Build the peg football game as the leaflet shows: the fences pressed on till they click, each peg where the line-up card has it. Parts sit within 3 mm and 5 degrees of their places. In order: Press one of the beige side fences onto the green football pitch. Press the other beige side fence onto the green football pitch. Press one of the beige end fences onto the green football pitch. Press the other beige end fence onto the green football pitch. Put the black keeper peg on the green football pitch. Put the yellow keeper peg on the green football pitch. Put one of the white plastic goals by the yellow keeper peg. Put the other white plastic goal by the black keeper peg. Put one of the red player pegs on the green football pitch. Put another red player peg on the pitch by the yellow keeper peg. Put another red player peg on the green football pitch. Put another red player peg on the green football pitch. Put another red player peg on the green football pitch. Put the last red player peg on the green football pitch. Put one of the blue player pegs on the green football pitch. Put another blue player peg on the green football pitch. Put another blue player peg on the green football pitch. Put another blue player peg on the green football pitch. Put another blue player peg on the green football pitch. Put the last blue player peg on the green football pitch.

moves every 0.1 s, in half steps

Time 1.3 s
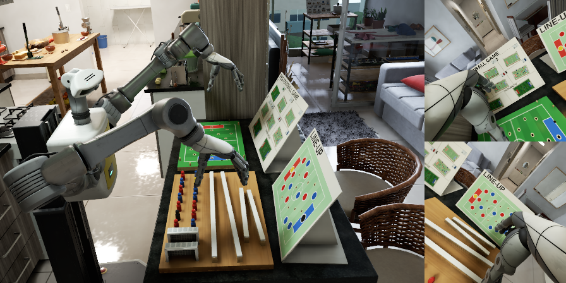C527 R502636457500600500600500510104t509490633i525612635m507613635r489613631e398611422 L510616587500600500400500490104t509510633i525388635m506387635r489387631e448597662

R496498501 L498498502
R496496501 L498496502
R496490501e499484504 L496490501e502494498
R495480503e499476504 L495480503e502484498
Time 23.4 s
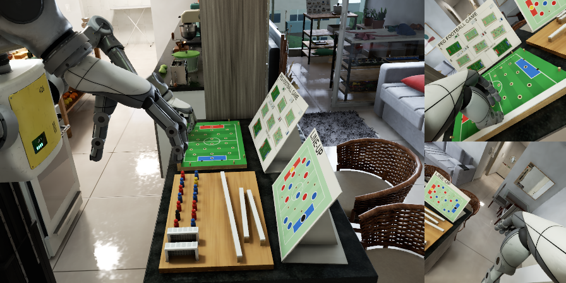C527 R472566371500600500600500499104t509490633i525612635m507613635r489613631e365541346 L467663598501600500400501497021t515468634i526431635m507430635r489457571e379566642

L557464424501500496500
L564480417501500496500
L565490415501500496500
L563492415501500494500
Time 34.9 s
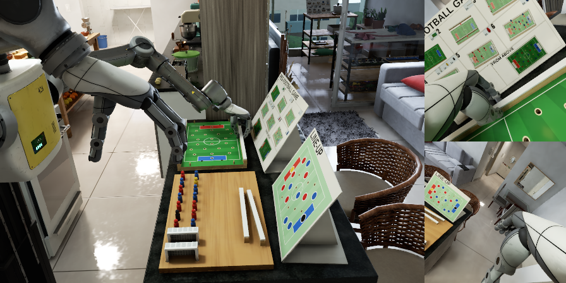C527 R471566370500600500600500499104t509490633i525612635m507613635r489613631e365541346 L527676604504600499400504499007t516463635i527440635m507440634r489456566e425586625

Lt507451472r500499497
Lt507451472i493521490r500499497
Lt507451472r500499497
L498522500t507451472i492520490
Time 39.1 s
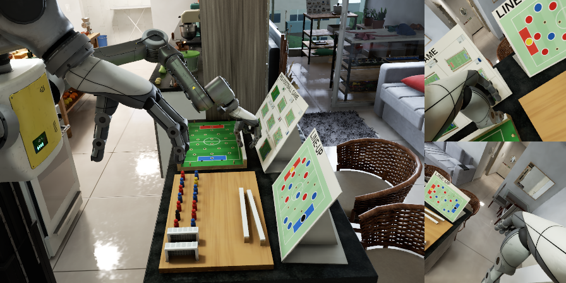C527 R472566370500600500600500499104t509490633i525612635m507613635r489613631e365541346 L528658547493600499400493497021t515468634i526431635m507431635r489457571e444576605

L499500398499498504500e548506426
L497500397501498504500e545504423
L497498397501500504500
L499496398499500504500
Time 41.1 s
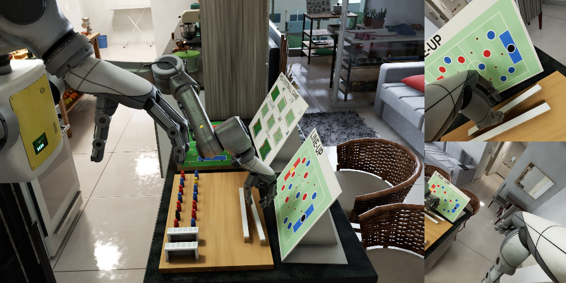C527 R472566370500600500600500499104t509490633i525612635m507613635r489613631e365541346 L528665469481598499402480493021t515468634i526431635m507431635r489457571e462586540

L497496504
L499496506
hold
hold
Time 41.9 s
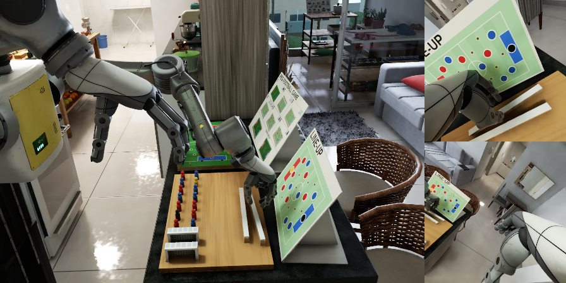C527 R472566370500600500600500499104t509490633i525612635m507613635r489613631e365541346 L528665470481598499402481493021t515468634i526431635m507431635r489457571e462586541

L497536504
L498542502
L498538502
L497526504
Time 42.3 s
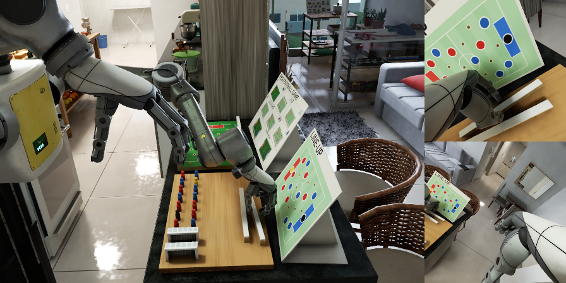C527 R472566370500600500600500499104t509490633i525612635m507613635r489613631e365541346 L529674470479598499402479493021t515468634i526431635m507431635r489457571e462592539

L497514504
hold
hold
Lt501496500i499504500m500505500
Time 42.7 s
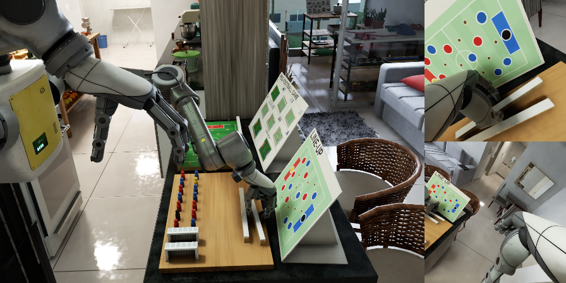C527 R472566370500600500600500499104t509490633i525612635m507613635r489613631e365541346 L529676470480598499402480493021t516468634i526431635m507431635r489457571e462594539

Lt501492500i499508500m500508500
hold
Lt501495500
Lt501492499i499504499m499505499
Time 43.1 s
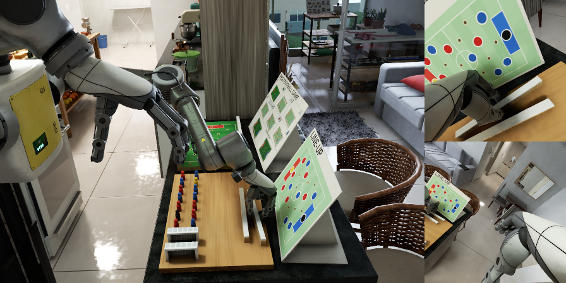C527 R472566370500600500600500499104t509490633i525612635m507613635r489613631e365541346 L529676470480598498402480493011t516464635i525437636m507437636r489457571e462594539

Lt502489498i499506499m499506499
Lt503486496i499508498m499508498
Lt503483494i499509497m500509496
Lt504481493i498509496m500509495
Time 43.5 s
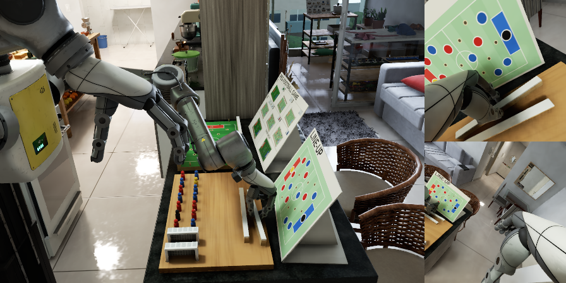C527 R472566370500600500600500499104t509490633i525612635m507613635r489613631e365541346 L529676470480598499402480493009t516463635i525438636m506438636r489457571e462594539

Lt504479491m500509494
hold
hold
L497466504
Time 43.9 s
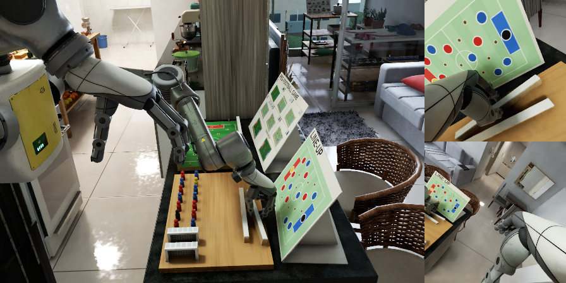C527 R472566370500600500600500499104t509490633i525612635m507613635r489613631e365541346 L528676470480598499402479493009t517462634i524437636m507437635r489457571e462594539

L497434505500502500500e502454509
L497416524500510498500
L495416544500520498500
L495436564498530498500
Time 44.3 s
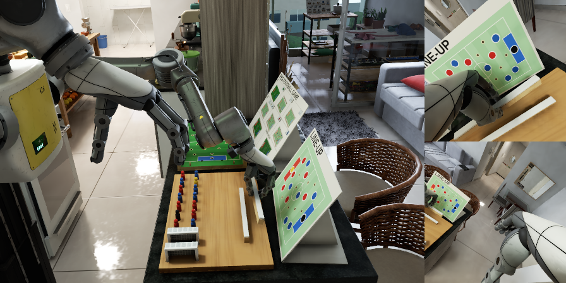C527 R472566370500600500600500499104t509490633i525612635m507613635r489613631e365541346 L528658476482598501402482504009t517462634i524436636m507437635r489457571e463582547

L495462574499536496500
L496482579499536496500e491484584
L496492579498536498500e488488577
L494496578498538498500e484492576
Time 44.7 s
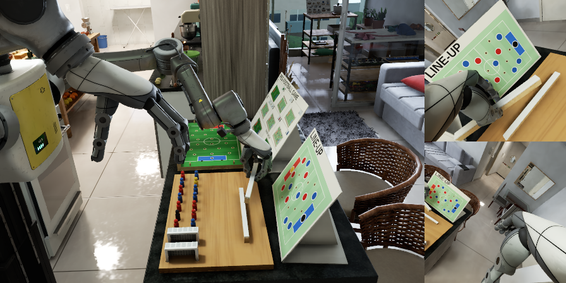C527 R472566371500600500600500499104t509490633i525612635m507613635r489613631e365541346 L528655493486599505406485531009t517462634i524436636m507437635r489457571e461578567

L492498576498538498500
L488500575498538498500
L483500574496538497500
L479500573496536497500
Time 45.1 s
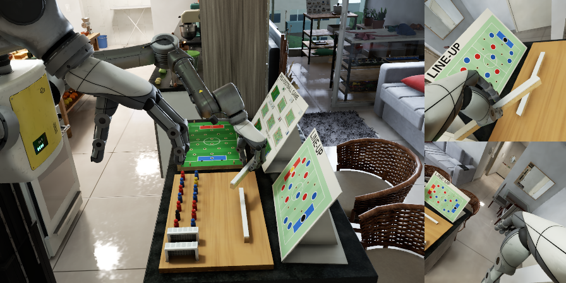C527 R472566370500600500600500499104t509490633i525612635m507613635r489613631e365541346 L525655508491599507418488557009t517462634i524436636m507437635r489457571e456577584

L477500573496536497500
L471500570496536497500e472492555
L468498567496536497500e471492553
L462498564496538499500e472494547
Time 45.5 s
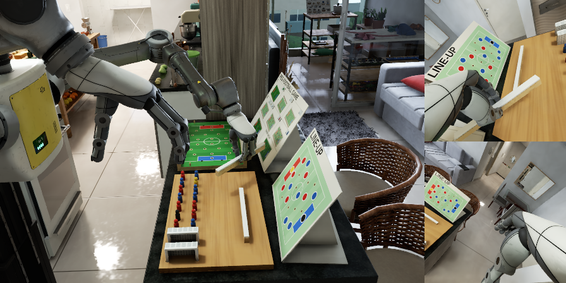C527 R472566370500600500600500499104t509490633i525612635m507613635r489613631e365541345 L519655523495600507437492577009t517462634i524436636m507437635r489457571e448575598

L458500563496538499500
L454502562496536499500
L450500561496536499500
L447502558496538501500
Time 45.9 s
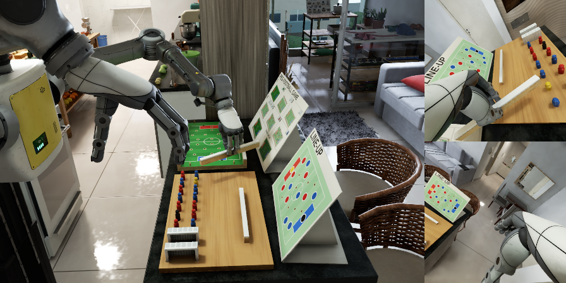C527 R472566370500600500600500499104t509490633i525612635m507613635r489613631e365541346 L510656536499600505461495592009t517462634i524436636m507437635r489457571e440575610

L445504558496538501500
L443508558496538501500
L445514556496536501500
L451526551495534503500
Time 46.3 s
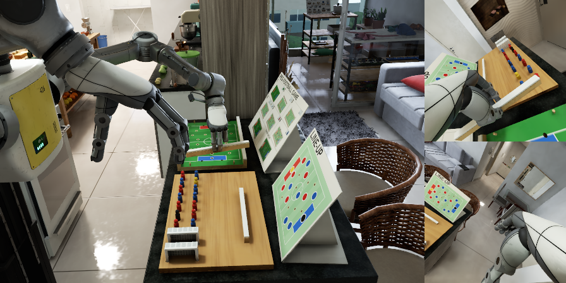C527 R472566370500600500600500499104t509490633i525612635m507613635r489613631e365541346 L498658548501600501488499599009t517462634i524436636m507437635r489457571e431579619

L456538544497530504500e485524513
L472542529498518502500e499520504
L485538513500508502500e502524498
L493524505e507516495
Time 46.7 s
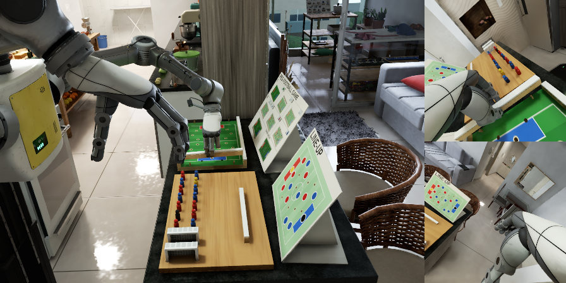C527 R472566371500600500600500499104t509490633i525612635m507613635r489613631e365541346 L493667553500600500500500600009t517462634i524436636m507437635r489457571e428583622

Le505508497
hold
hold
hold
hold
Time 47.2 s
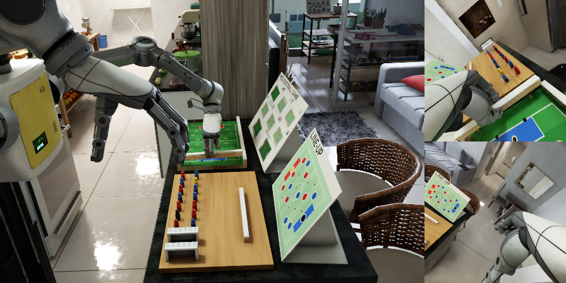C527 R472566370500600500600500499104t509490633i525612635m507613635r489613631e365541346 L493668553500600500500500600009t517462634i524436636m507437635r489457571e428584622

hold
L498500500
hold
hold
hold
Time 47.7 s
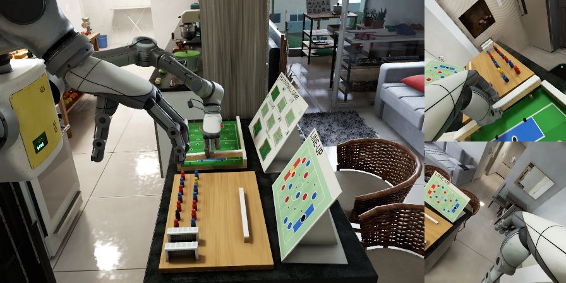C527 R472566370500600500600500499104t509490633i525612635m507613635r489613631e365541346 L493668553500600500500500600009t517462634i524436636m507437635r489457571e429584622

L498498502500504502500
L499500504500508502500
L499502504500506502500
L498506502
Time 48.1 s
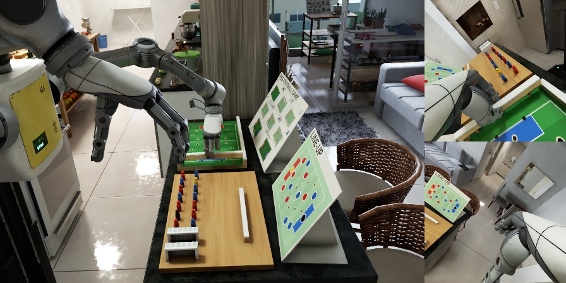C527 R472566370500600500600500499104t509490633i525612635m507613635r489613631e365541346 L493668553498600500504500600009t517462634i524436636m507437635r489457571e429585621

L498510502
L498512502
L498512502
L498512502
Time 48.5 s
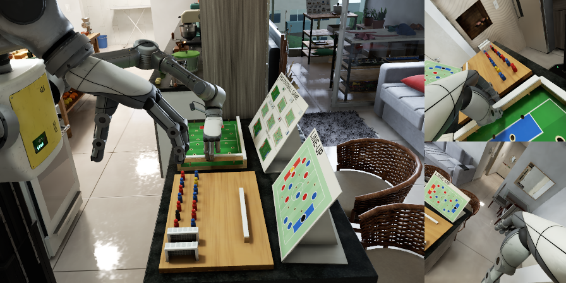C527 R472566370500600500600500499104t509490633i525612635m507613635r489613631e365541346 L493672553498600500504500600009t517462634i524436636m507437635r489457571e430587620

L498512500
L498510500
L498506502
hold
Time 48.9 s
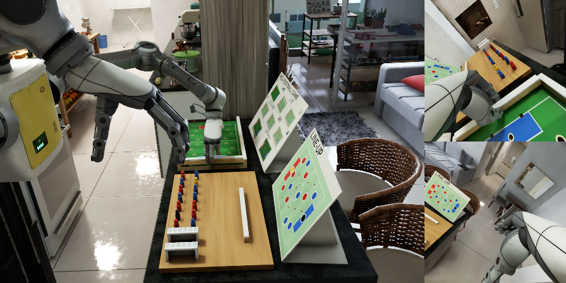C527 R472566370500600500600500499104t509490633i525612635m507613635r489613631e365541346 L493674553498600500504500600009t517462634i524436636m507437635r489457571e430589620

hold
hold
L498504502t501485495i500509496m500508496r500500499
L498512500t504468486i498518493m499516492r500500497
L498518500t506455475i496525489m498523487r500500497
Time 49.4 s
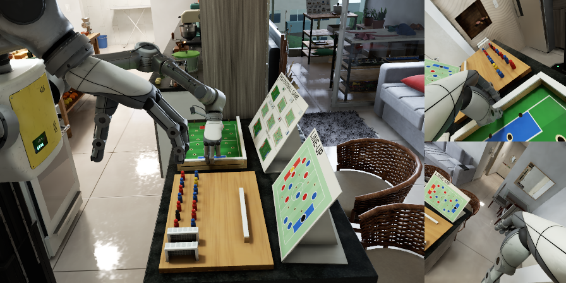C527 R472566370500600500600500499104t509490633i525612635m507613635r489613631e365541346 L493676553498600500504500600008t517461634i526437636m507437635r489456569e430590620

L498518502t506456475r500500497
L496520501t506456474r500500497
L498528502t506456475r500500497e508512491
Lt506456475r500500497
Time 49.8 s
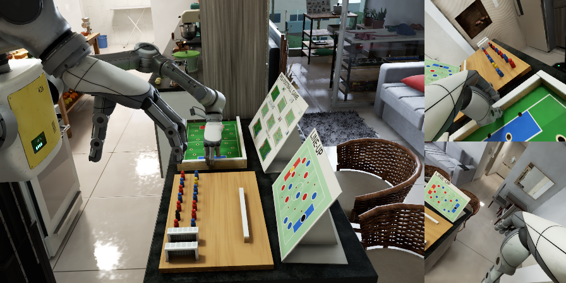C527 R471566370500600500600500499104t509490633i525612635m507613635r489613631e365541346 L493677553499600500504500600007t517461634i525438635m508439634r489456565e431590619

Lt506456474r500499497
L495524503t506455475m497521489r500499497
Lt506455475i496523489
L495522503t506455475r500499498
L495514503t506455474
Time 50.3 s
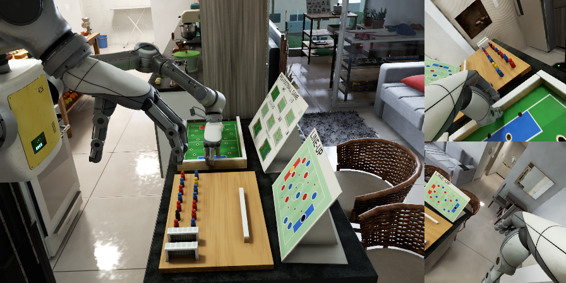C527 R472566370500600500600500499104t509490633i525612635m507613635r489613631e365540346 L493677553499600500504500600007t517462634i525438635m508439634r489455561e431590619

L495504503t506455474r500499499
L495498503t506455474r500499499
L496494501t506455475
L496492501t506455474
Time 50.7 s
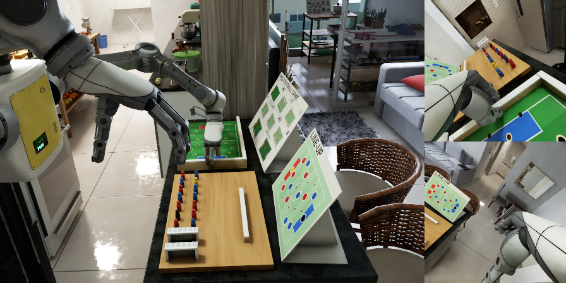C527 R473566370500600500600500499104t509490633i525612635m507613635r489613631e365541346 L494676553498600500504500600007t517462634i526438635m508439634r489454560e431590620

Lt506455474m497521488
Lt506455474
Lt506455474
Lt504465483i497518492m499516491
L498496502t501487496i499506498m500506498
L498498502t500501500i499500500m501500500
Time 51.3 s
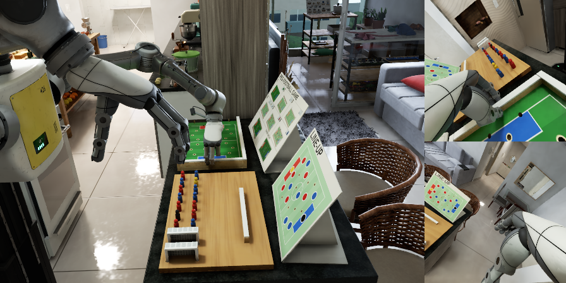C527 R472566370500600500600500499104t509490633i525612635m507613635r489613631e365541346 L493676553498600500504500600008t516462634i527438636m507438635r489454560e430590620

Li499499500m500499500
hold
Lt500500499i500500499m499500499
Lt500502499i500498499m500498499
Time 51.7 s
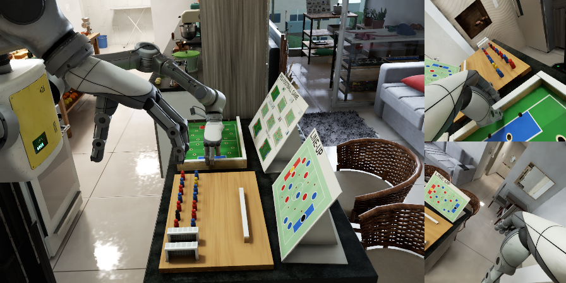C527 R472566370500600500600500499104t509490633i525612635m507613635r489613631e365541346 L493676553498600500504500600012t516464634i526436636m507436635r489454560e431590620

Lt499505500i500494500m500494500r500501503
Lm500493500r500502506
Lt500502501i500498500m500497501r500502508
Lr500501506
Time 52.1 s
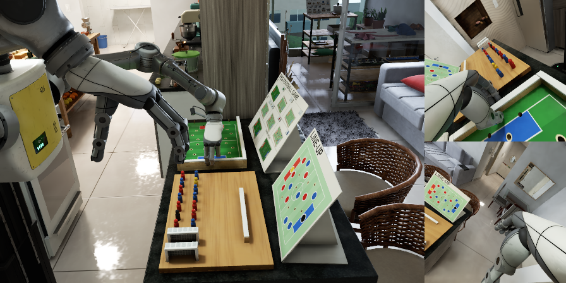C527 R472566370500600500600500499104t509490633i525612635m507613635r489613631e365541346 L493676553498600500504500600023t515469634i526430635m507430635r489456566e431590620

Lt500499500r500501505
hold
hold
L498468502
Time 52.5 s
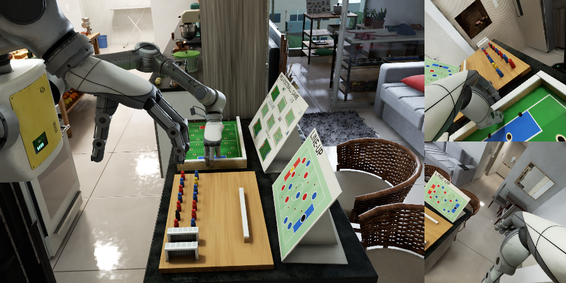C527 R472566370500600500600500499104t509490633i525612635m507613635r489613631e365541346 L493676553498600500504500600021t515468634i526431635m507431635r489457571e431590620

L498436498500498500500
L501416484500490500500e500452502
L507406467500482500500e503444496
L512406453500474500500
